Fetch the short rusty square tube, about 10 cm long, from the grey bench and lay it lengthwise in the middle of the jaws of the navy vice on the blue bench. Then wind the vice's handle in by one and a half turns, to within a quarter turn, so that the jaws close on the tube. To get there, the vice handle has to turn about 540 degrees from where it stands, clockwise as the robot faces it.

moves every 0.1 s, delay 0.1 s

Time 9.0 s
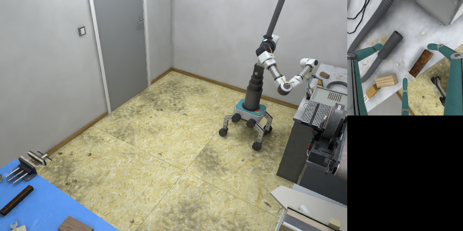C537 R822832795546587483418549529133t500427700i563536699m437536699e729797747

R500507502
R500516502
R500523502
R500525501500499500500
R501521501
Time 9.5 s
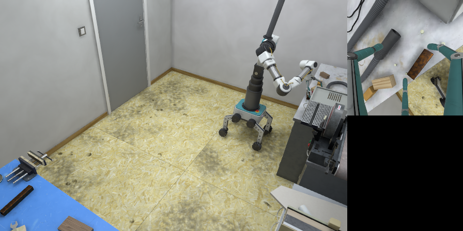C537 R822837795546587483418549529133t500427700i563536699m437536699e728799747

R500517501t500503500i497498500m503498500
R499510502t500505500i495497500m505497500
R498505502t500507500i493496500m507496500
R497501502
R497500502t500507500i494496500m506496500
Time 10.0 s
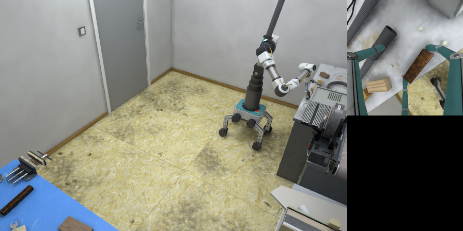C537 R822843795547587484418549528120t500433699i557533699m443533699e725802748

R497499502t500510500i491495500m509495500
R497500502t500512500i493496500m507496500
R497500502t500512500i491495500m501500500
R497500502t500502500i496498500m504498500
R497499503t500511499i482490499m518489499
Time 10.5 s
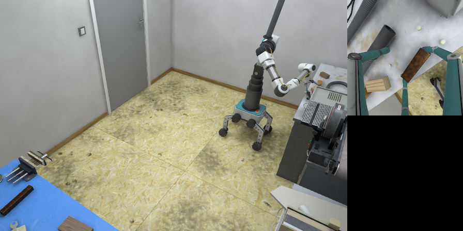C537 R821844796547587484418549528096t500449699i548527699m450529699e724802748

R497499503t500516498i476486497m527484497
R498494502t500524496i466481494m535480494
R498488501t500521496i465483492m536483492
R499479501t500526494i456481488m545481488
R500471501
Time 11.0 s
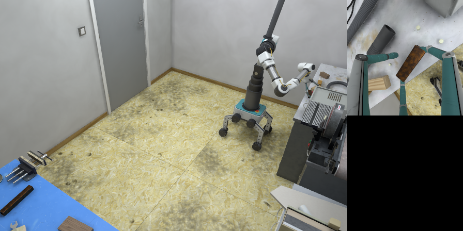C537 R820842796547587484418549528057t500476695i538511697m462511697e724802748

R502461501500502500500e516481494
R504452499500505499500t500501500e523467489
R508444497499509498500e531449485
R511438496499513498500e536435485
R513434495499515498500e537425488
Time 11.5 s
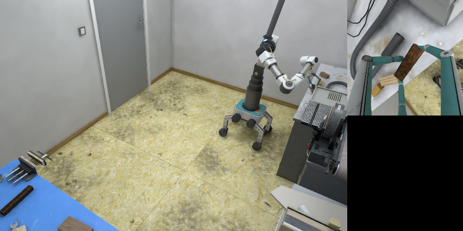C537 R821827795547586481420550532044t500489692i537506696m463505696e732792745

R514433494499516498500t500501500e534420492
R514433492498517498500e529418496
R514436490499519498500e524418501
R514444486500521499500e518424505
R514455483501522501500e513435507
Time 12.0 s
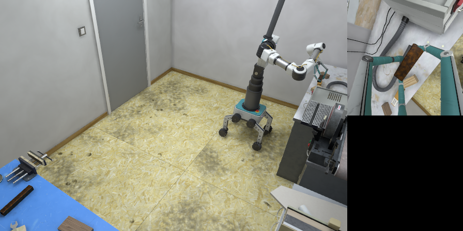C537 R827797790543584468433554551044t500490692i537505696m463505696e747758742

R513465481502522502500e509448508
R512472481502521502500e507458509
R510476482502520501500e505464509
R509479483502518501500e504468509
R509481485501516501500e503469509
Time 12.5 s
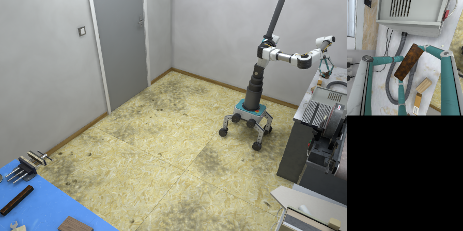C537 R832784781529586458451551571044t500490692i537505696m463505696e752735746

R508484487501513501500e502474508
R505489492501509501500e500482505
hold
R500497500
hold
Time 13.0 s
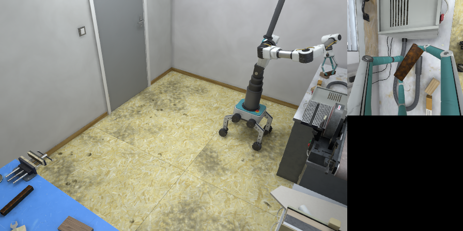C537 R834779777521587456462549578044t500490692i537505696m463505696e753725749

hold
B499499500
B496495498
B492489496
B487482493
B483475491
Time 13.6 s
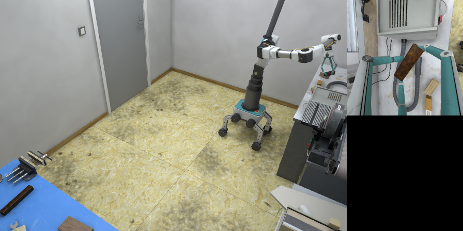C537 R832779776521587456462549578044t500490692i537505696m463505696e749725748

B479470489
B475465488
B471461486
Ri458492491 B468457484
B465453482
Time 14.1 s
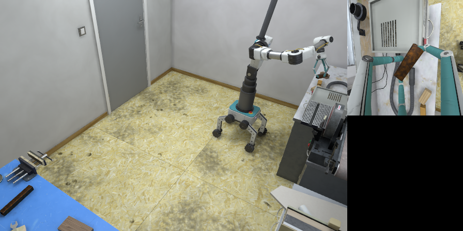C537 R811779765519587455465549580044t500490692i537505696m463505696e725725739

B462449481
B460446480
B458444479
B457442478
B456441478
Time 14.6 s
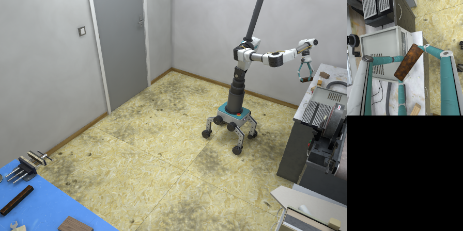C537 R773779748516587454470549582044t500489692i537505696m463505696e684725728

B456440478
B456440478
B456441478
B457443478
B459445479
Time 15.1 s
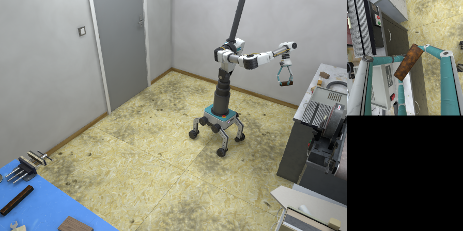C537 R725779730513587453477549584044t500489692i537505696m463505696e635725718

B461447480
B463450482
B466454483
B469458484
B473463486
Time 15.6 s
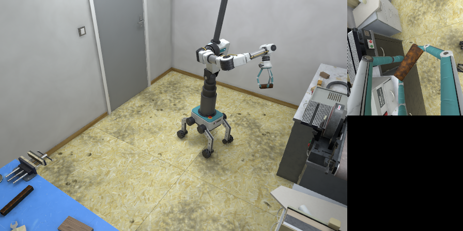C537 R678779718509587452484549586044t500489692i537505696m463505696e593725713

Rm542493491 B477467488
B481473490
B484478492
B488485494
B493491496
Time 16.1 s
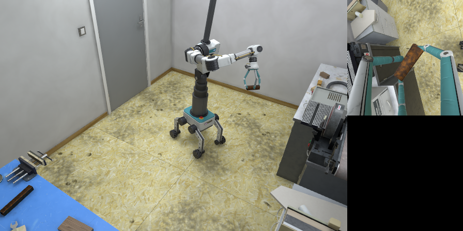C537 R652779712507587452487549586044t500489692i537505696m463505696e568725712

B498496498
B500497499
B501493498
Ri458493491 B501487495
B501481493
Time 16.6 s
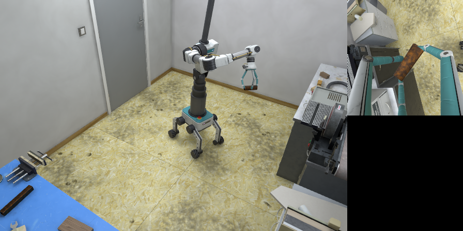C537 R648779711506587451488549586044t500489692i537505696m463505696e563725711

B501477491
B501472489
B501468487
B502464485
B502460483
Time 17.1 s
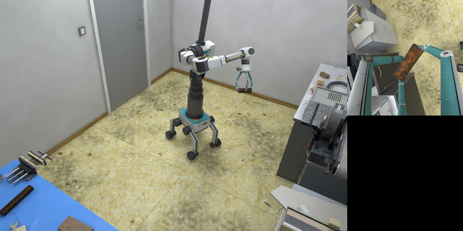C537 R633779700505587451491549587044t500489692i537505696m463505696e547725702

B502456481
B502451480
B502447478
B502443477
B502440476
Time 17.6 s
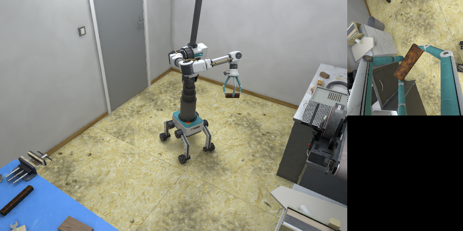C537 R605779680501587451497549587044t500489692i537505696m463505696e518725688

B502437474
B502435473
B503432472
B503430471
B502428470
